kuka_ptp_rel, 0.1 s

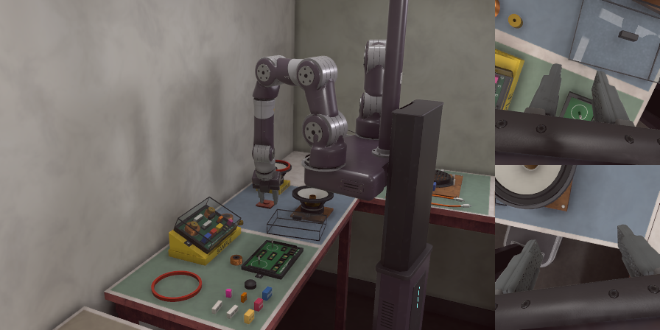R joints 66 10 64 112 100 21 -19, 211 -328 165, 31 18 -93, 52 -85 1, 94. L joints -7 12 67 99 117 23 3, 331 78 155, 16 -37 -92, -92 -38 0, 40. Torso joints 917. Base. Camera -565 1387 828, 57 -75 -32, -80 -60 -2

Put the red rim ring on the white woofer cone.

R: PTP_REL {A1 0.27, A2 -0.43, A3 0.42, A4 -0.08, A5 0.37, A6 0.05, A7 -0.17}
L: PTP_REL {A1 5.16, A2 0.14, A3 0.70, A4 -0.30, A5 -0.12, A6 0.39, A7 -1.03}
